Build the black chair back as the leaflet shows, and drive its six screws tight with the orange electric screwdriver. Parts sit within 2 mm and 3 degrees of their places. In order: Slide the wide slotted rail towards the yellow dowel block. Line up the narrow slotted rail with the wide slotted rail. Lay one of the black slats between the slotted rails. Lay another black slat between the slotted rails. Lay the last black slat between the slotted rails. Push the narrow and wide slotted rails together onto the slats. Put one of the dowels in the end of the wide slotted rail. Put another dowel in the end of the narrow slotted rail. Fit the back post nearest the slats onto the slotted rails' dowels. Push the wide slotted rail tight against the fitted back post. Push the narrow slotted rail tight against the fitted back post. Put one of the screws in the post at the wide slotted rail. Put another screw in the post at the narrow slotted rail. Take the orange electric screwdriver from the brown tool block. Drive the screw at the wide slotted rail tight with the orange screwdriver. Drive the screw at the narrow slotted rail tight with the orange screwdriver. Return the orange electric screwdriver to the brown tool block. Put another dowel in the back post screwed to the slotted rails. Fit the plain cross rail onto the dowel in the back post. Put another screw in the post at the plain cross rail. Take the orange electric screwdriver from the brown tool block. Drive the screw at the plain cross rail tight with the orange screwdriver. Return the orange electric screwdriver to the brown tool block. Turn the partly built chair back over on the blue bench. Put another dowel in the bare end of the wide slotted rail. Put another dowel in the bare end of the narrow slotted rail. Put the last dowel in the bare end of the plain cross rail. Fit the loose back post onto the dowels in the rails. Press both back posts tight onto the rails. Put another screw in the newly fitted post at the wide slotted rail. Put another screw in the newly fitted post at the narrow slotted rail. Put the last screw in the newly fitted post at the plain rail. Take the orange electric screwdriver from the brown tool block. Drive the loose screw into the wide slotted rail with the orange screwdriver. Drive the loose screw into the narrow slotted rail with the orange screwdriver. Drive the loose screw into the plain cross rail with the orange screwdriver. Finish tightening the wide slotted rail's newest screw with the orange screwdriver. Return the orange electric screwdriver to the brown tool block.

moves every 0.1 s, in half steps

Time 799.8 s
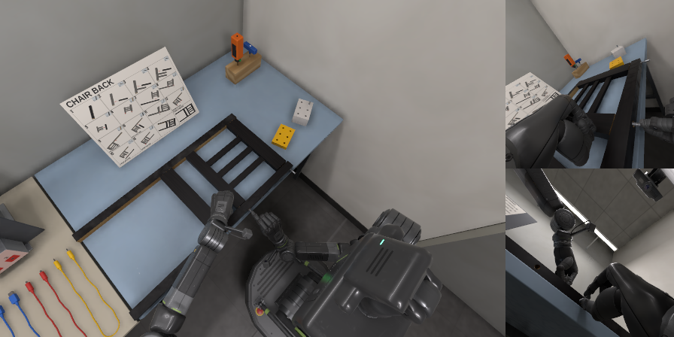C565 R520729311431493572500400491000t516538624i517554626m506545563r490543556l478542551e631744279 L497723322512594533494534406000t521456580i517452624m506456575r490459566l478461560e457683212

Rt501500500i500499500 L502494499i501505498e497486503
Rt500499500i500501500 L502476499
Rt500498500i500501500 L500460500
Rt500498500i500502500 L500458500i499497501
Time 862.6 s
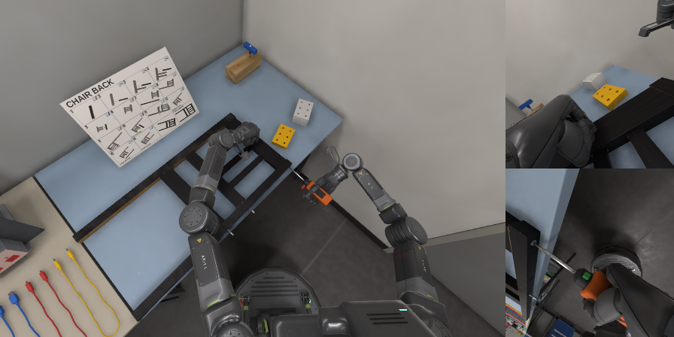C565 R574729332422504437498600508000t516539621i521556622m505544621r488548619l473562608e646698289 L523724392532593520436537433000t521456580i517454624m506456575r490459566l478461560e475683294

Li497501499
R490498508 Li497501499
hold
Li498503498
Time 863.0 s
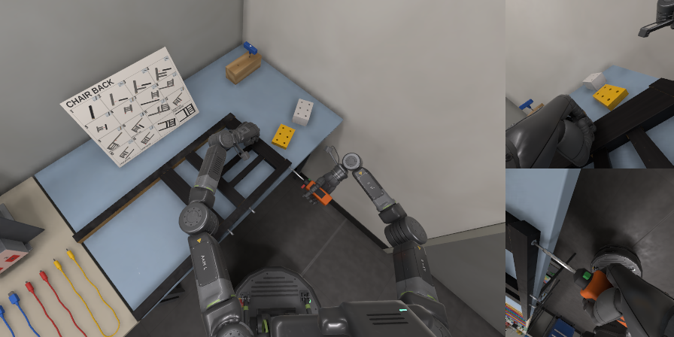C565 R574729332422503437498600508000t516539621i521556622m505544621r488548619l473562608e645698289 L522723392532593520436537433000t521456580i517452624m506456575r490459566l478461560e475683294

Li498502499
Li498503499
Li498502499
Li498503499
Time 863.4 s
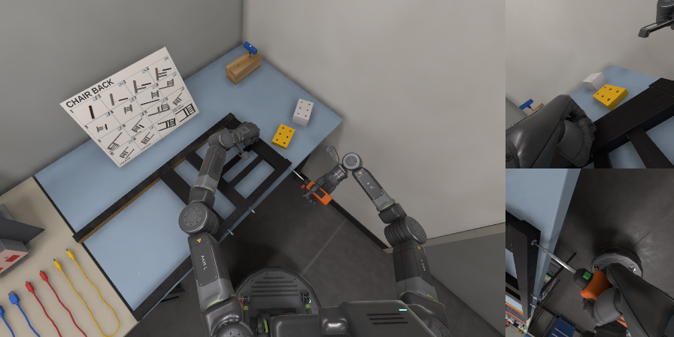C565 R574729332422503437498600507000t516539620i521556622m505544621r488548619l473562608e645698289 L522723392532593520436537433000t521456580i517453624m506456575r490459566l478461560e475683294

Li498502499
R490498508
R488498509
hold
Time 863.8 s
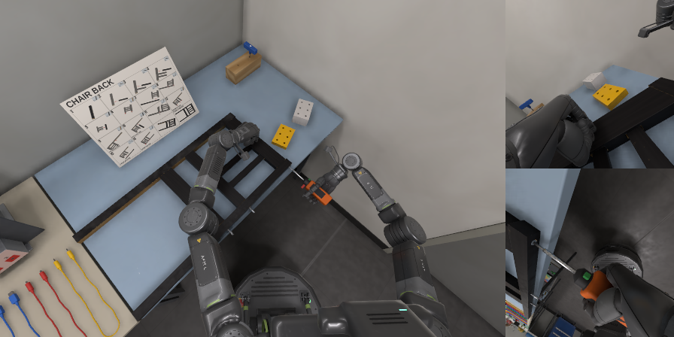C565 R574729332422502437497600507000t516539620i521556622m505544621r488548619l473562608e645698289 L522724392532593520436537433000t521456580i517453624m506456575r490459566l478461560e475683294

R488498509
R489498511
hold
R487496510 Li498501499
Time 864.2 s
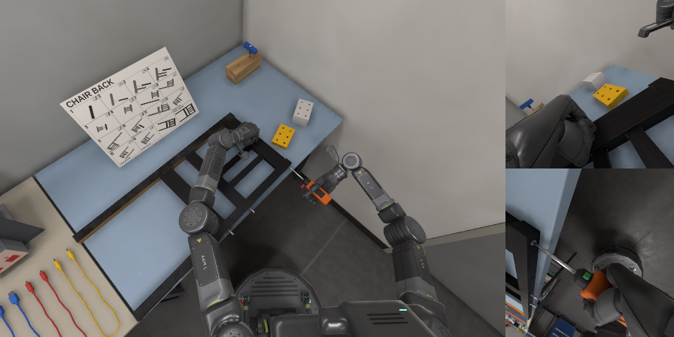C565 R574729332422503438497600507000t516539620i521556622m505544621r488548619l473562608e645698290 L522724392532593520436537433000t521456580i517453624m506456575r490459566l478461560e475683294

hold
hold
hold
R488496509
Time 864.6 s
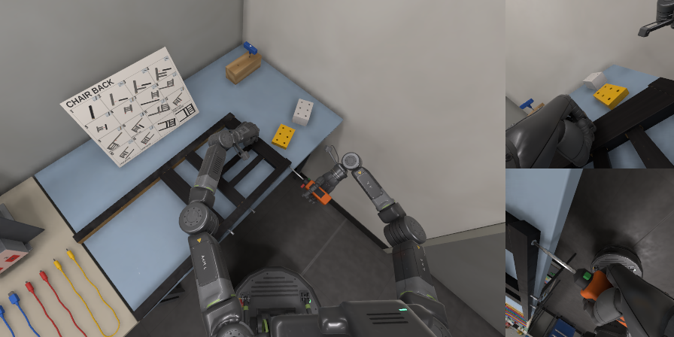C565 R573729333422503438498600508000t516539620i521556622m505544621r488548619l473562608e645698290 L522724393532593520436537432000t521456580i517453624m506456575r490459566l478461560e475683294

Li497501499
R487498510
Li497500499
Rt505532482i499484493m500495498r500499500l500500501
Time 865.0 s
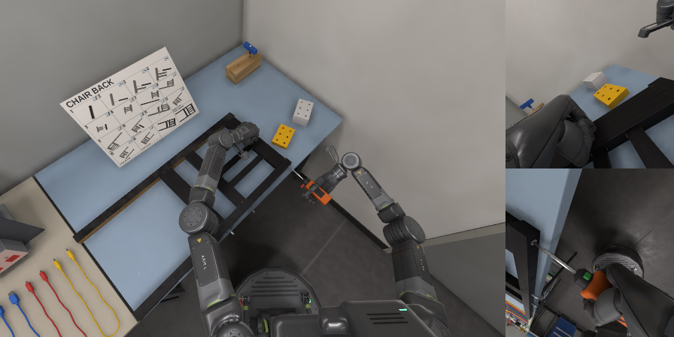C565 R573729333422502438497600507000t516539620i521556622m505544621r488548619l473562608e644698290 L522724393532593520436537432000t521456580i517452624m506456575r490459566l478461560e475683294

hold
Li497500499
Li497500499
Ri498487495 Li497499499
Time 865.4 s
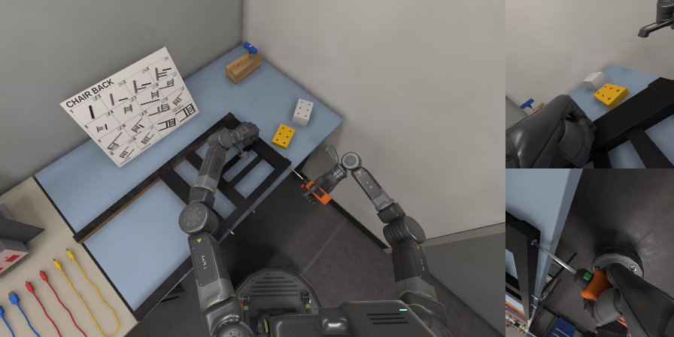C565 R573729333422503438498600507000t516540620i522554621m504544621r488548619l472564609e644698290 L522724393532593520436537432000t521456580i517452624m506456575r490459566l478461560e475683294

Li497499499
Li497498500
hold
Li496498500
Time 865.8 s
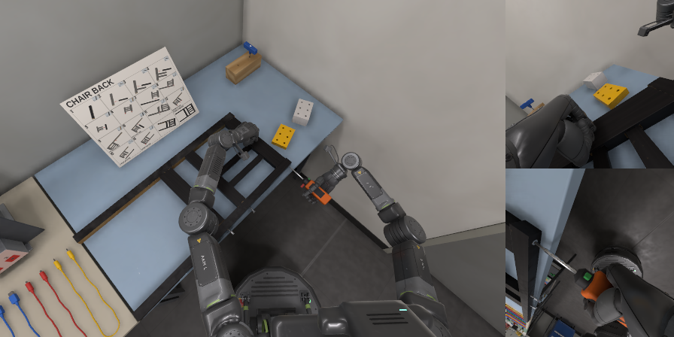C565 R573729333422504438498600509000t515540620i520554621m504544621r488548619l472564609e645698290 L522724393532593520436537432000t521456580i517451625m506456575r490459566l478461560e475683294

Li496497500
Li496497500
Li496497500
Li496497500
Li496496500
R488496509493494505500 L505558491
R489498511 L507560491
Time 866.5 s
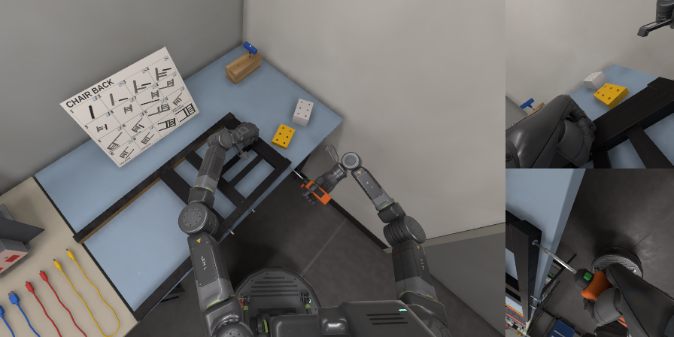C565 R573729333422504438498600509000t515540620i520554621m504544621r488548619l472564609e644698290 L522724392532593520436537432000t521456580i517451625m506456575r490459566l478461560e474683294

R487498511493494505500 L509560490i496496500
R485498512 L511560489
R486498514494494507500 L513562489
R486498514494492507500
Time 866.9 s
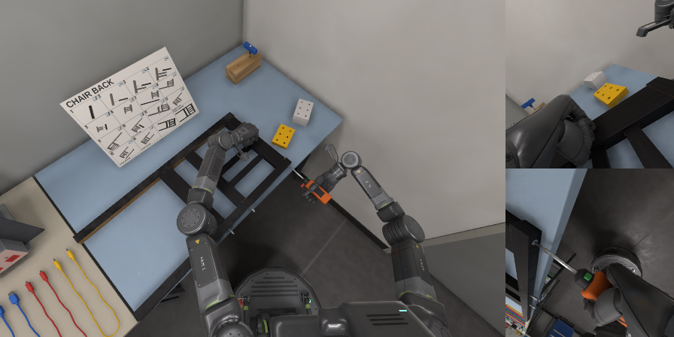C565 R573729334422504437498600508000t515540620i520554621m503544621r488548619l472564609e643698291 L521724392532592521437537432000t521456580i516448626m506456575r490459566l478461560e473684293

R486498514 L515562490
R484498515493492505500
Li497500499
R484496513495492504500 Li497501499
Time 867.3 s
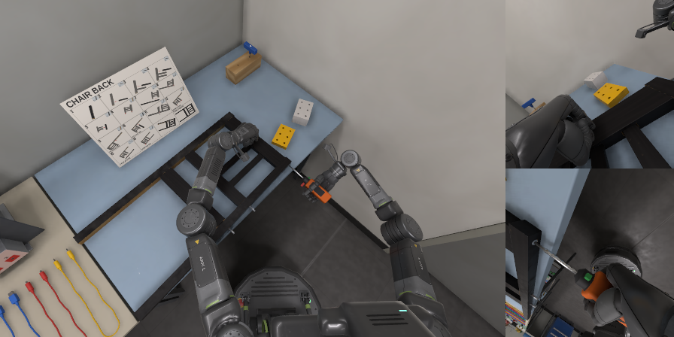C565 R573729334423503436497600508000t515540620i520554621m503544621r488549619l472564609e642697291 L521724392532592521437537432000t521456580i516447626m506456575r490459566l478461560e473684293

hold
Li497502499
Li498503498
Li498503498
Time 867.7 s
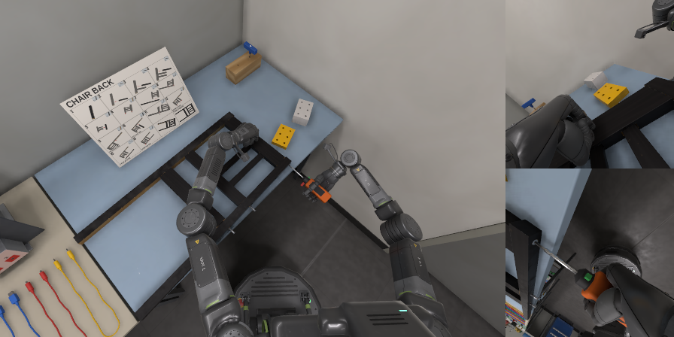C565 R573729335423503436498600508000t515540620i520554621m503544621r488549619l472564609e641697292 L521724392532592522437538432000t521456580i516446626m506456575r490459566l478461560e473684293

Li498504498
Li498504498
hold
Li499505498
Li499505498
Li499506497
R485498510496492506500 L511560489
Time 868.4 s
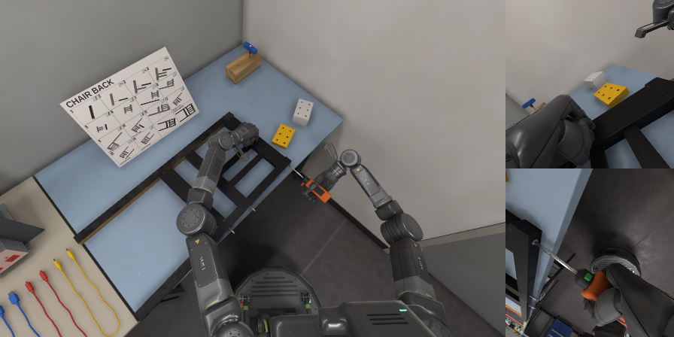C565 R573729335423504436498600509000t515540620i520554621m503544621r488549619l472564609e642697292 L522724392532592522437538432000t521456580i516447626m506456575r490459566l478461560e473684293

R486498508499492503500 L508560493
R488500507502494499500 L503560497i499507497
R489500504505494496500 L499560498i499506497
R493502503506494493500 L496562500
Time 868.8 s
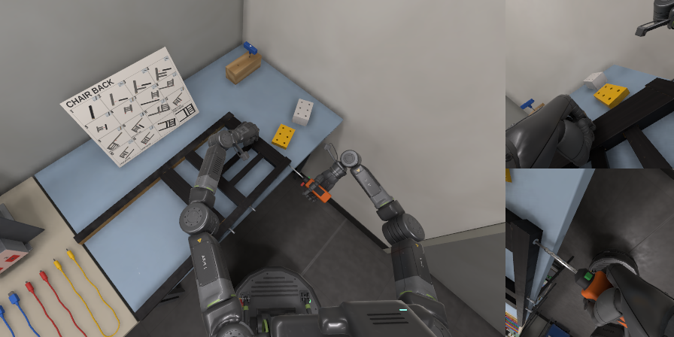C565 R574730335424509436501599513000t516540620i520554621m503544621r488548619l472564609e643696291 L522724393532592521436537433000t521456580i517450625m506456575r490459566l478461560e476684294

R496504501506494493500 Li499504498
R503504497506494493500
R511502489
R517502484 L491556493i498502499
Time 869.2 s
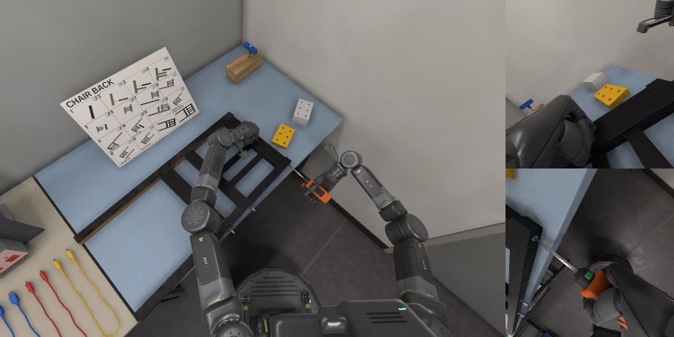C565 R575731333426515435505598518000t517540620i520555621m504544621r488548619l472563609e646696290 L522724393533592520436537433000t521456580i517452625m506456575r490459566l478461560e477683295

R517502484 L493546492i498501499
R513500490 L493534492
L494522491e493494498
Rt503530483l501498500 L496510491i498502499
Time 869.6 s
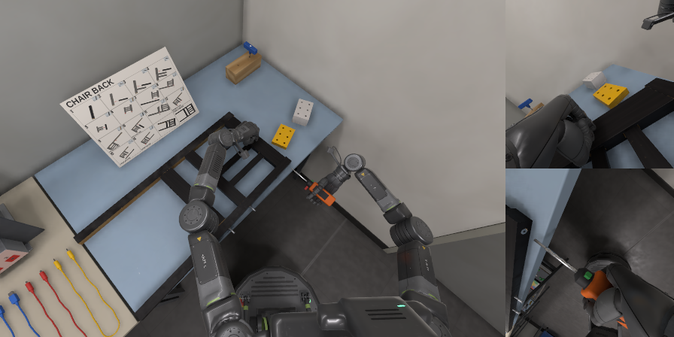C565 R578731331426515434504598517000t517540620i520555621m504544621r488548619l472563609e650697288 L522724393531593519435535433000t521456580i517450625m506456575r490459566l478461560e475682294

R499498498 L497498488495500504500
L497482488
L499464492
Rl501497499 L500452496i498498500
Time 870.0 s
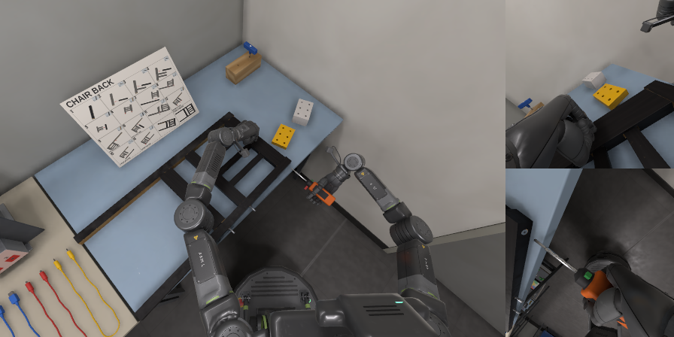C565 R578731331426515434504598517000t516540620i520555621m504544621r488548619l472563609e650696288 L521720392530594517435533432000t521456580i517454624m506456575r490459566l478461560e472679294

L500458496i499498501
L500470496i500498501
hold
L501496497
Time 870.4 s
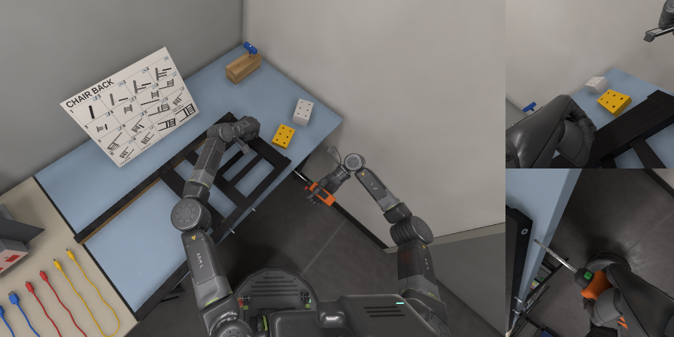C565 R578731331426515434504598517000t516540620i520555621m504544621r488548619l472562609e650696288 L521714392530594517435533432000t521456580i517452625m506456575r490459566l478461560e471676294

hold
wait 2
Rt502530484i500486495l500499500
R500498496
R500498494 L501502497
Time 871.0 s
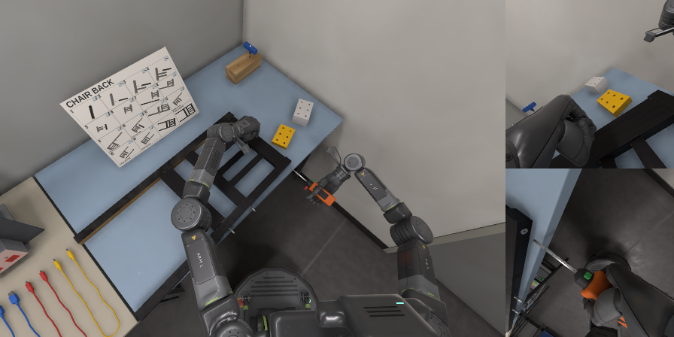C565 R578731331426515434504598517000t516540620i521555621m504544621r488548619l472562609e650696288 L522714392530594517435533432000t521456580i517452625m506456575r490459566l478461560e471676294

hold
hold
hold
R514500481503502497500 L484498481
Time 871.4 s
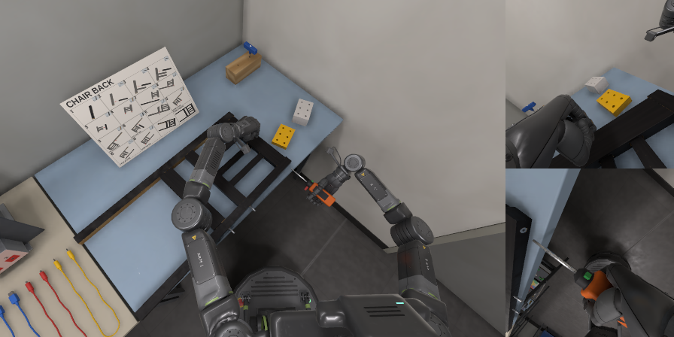C565 R578731330426515434504598517000t516540620i522555621m504544621r488548619l472563609e651697288 L522714392530594517435533432000t521456580i517452625m506456575r490459566l478461560e471676294

R522498463506504493500 L466500464
R499496438503502497500 L444500447
R465494423498500501500 L436500437e422502449
R447498416495498504500 L428502432e421500441
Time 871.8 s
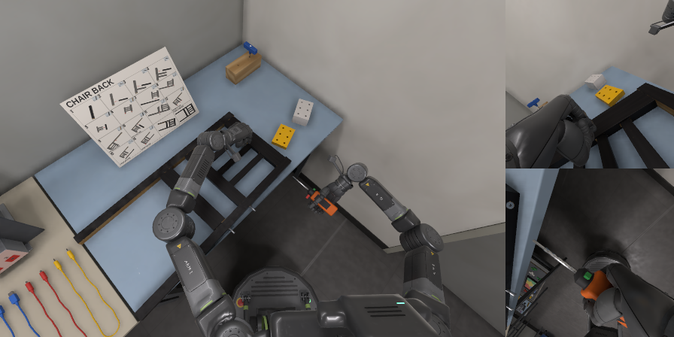C565 R577731319425516436506598518000t516540620i522555621m504544621r488548619l472563609e659699281 L512715383529594517435533432000t521456580i517452625m506456575r490459566l478461560e456677285

R443496415493498505500 L428502432e429500440
R441496416491498506500 L430502431e434502436
R441494418493498505500 L431502430e440502436
R441496416494498507500 L430502431e446500433
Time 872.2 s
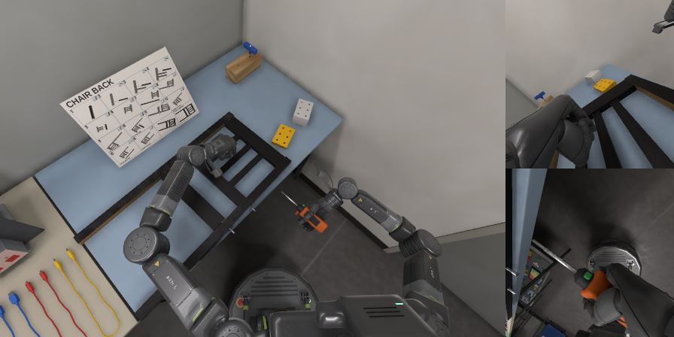C565 R564730302426510434502599513000t516540620i522555621m504544621r488548619l472563609e659703278 L496715369529594517435533432000t521456580i517452625m506456575r490459566l478461560e441677271

R443496417494498507500 L430500433
R443496417493498505500 L433502434
R445494421493498505500 L439502438
R449496436495498504500 L453500452
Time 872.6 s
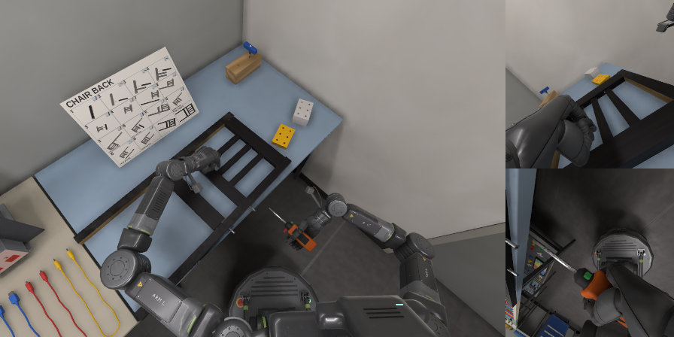C565 R551730284426503433497600508000t516540620i522555621m504544621r488548619l472563609e657709276 L482716355530594517435533432000t521456580i517452625m506456575r490459566l478461560e431676257

R456496459497498503500 L470498469
R464498486 L488500485
R476498505498500501500i498485494 L498498494
R488498509
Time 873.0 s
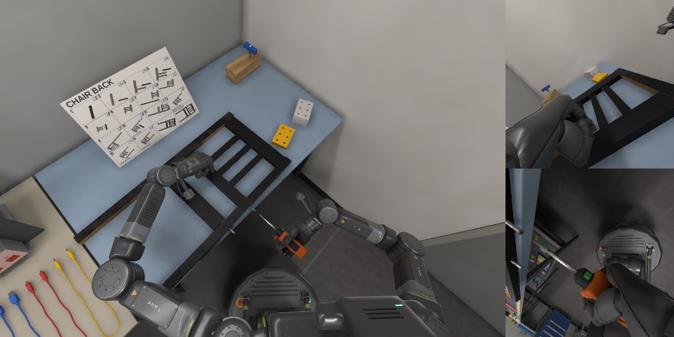C565 R543729280427500432495600506000t516540620i521555621m504544621r488548619l472563609e651712277 L477716351530594517435533432000t521456580i517452625m506456575r490459566l478461560e429676253

R497496503
hold
hold
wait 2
R504498499 L503496501
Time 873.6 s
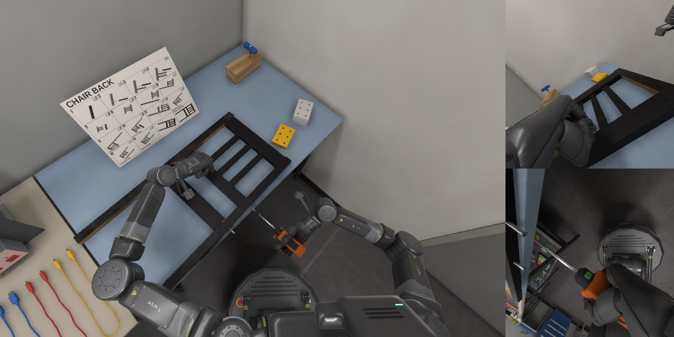C565 R542729281427500432495600505000t516540620i519555621m503544621r488548619l472562609e651712278 L477716351530594517435533432000t521456580i517452625m506456575r490459566l478461560e429676253

hold
hold
R502496499
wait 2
R496496501 L501514497
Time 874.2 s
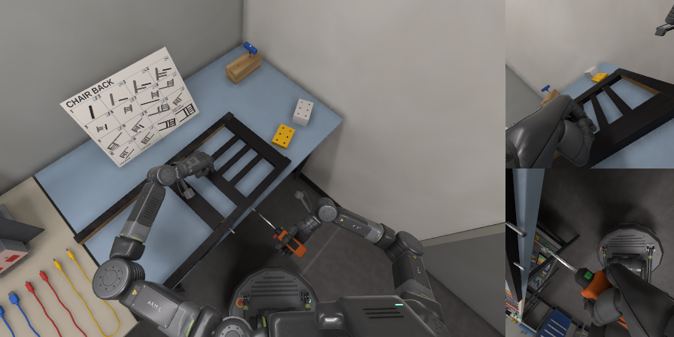C565 R543729281427500432495600505000t516540620i519555621m503544621r488548619l472562609e651712278 L477716351530594517435533432000t521456580i517452625m506456575r490459566l478461560e429676253

R491494506 L501530497
R488494509 L501532497
R490492508 L501522497
R493494505 L503516497
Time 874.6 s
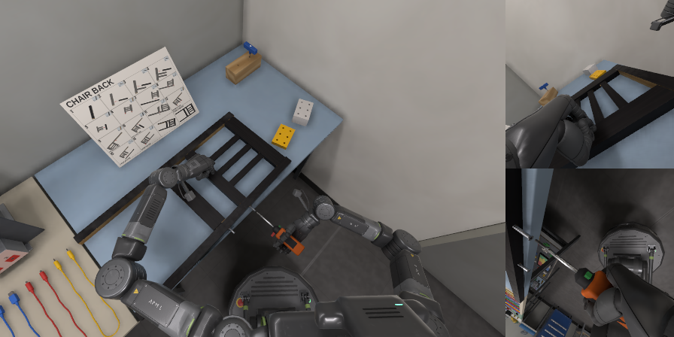C565 R540729283427500432495600505000t516540620i519555621m503544621r488548619l471562609e648711279 L477722351530594517435533432000t521456580i517452625m506456575r490459566l478461560e430678253

Rt502530484m502494497 L506514493
L508516493
L507520491
L509528490
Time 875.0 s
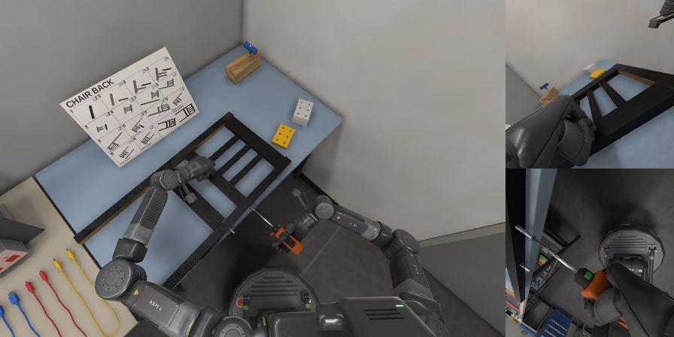C565 R540728283427500432495600506000t515540620i519555621m503544621r488548619l471562609e648711280 L477723351530594518435534432000t521456580i517451625m506456575r490459566l478461560e430679252

R502498499 L511534489i500501500
L513534489
Li500502499
hold
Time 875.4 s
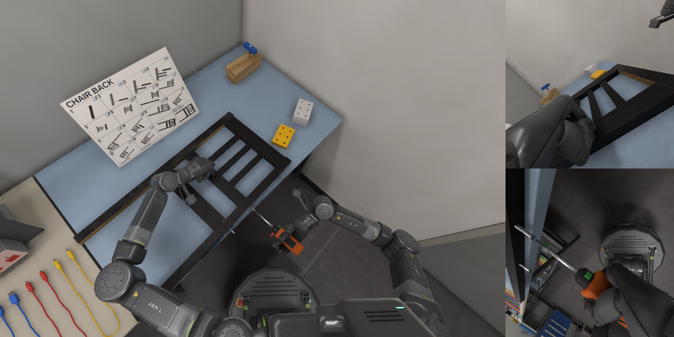C565 R540728283427500432495600506000t515540620i519555621m503544621r488548619l471562609e648711280 L478723351531593520436535432000t521456580i517450625m506456575r490459566l478461560e429679252

hold
Li501506498
L511536489i501505498
R501496504 Li501506498
Li501504499
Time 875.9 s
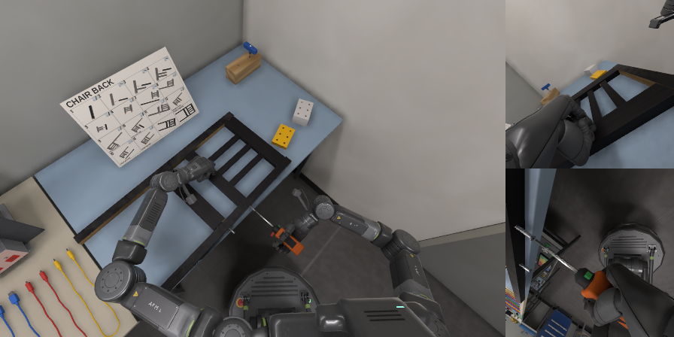C565 R540728283427500432495600506000t515540620i519555621m503544621r488548619l471562609e648711280 L478723351531593520436536432000t521456580i517451625m506456575r490459566l478461560e429679252

hold
hold
L511540489
R500498500 L511544489e502504506
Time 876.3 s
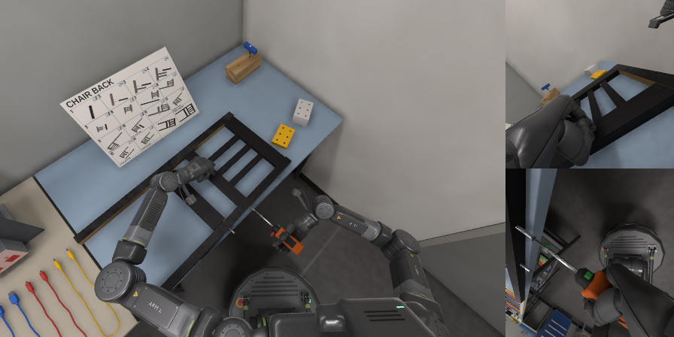C565 R540728283427500432495600506000t515540620i519555621m503544621r488548619l471562609e648711280 L478724351531593520436536432000t521456580i517451625m506456575r490459566l478461560e429680252

L511548489
L513552489
hold
Rt501530484i501484494r501499500
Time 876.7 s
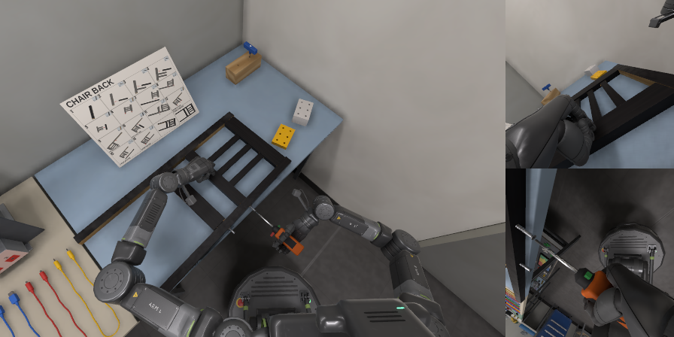C565 R540728283427500432495600506000t515540620i519555621m503544621r488548619l471562609e648712280 L478724350531593521436537432000t521456580i517450625m506456575r490459566l478461560e429679252

hold
Li501505498
hold
Li501506498
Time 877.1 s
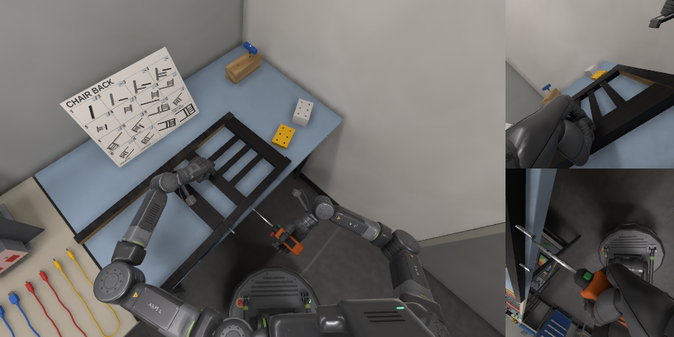C565 R540728283427500432495600506000t515540620i522554621m504544621r488549620l472563609e648712280 L478723350531593521436537432000t521456580i517450625m506456575r490459566l478461560e429679252

R501500504
R500500506
Li501507497
Li501507498
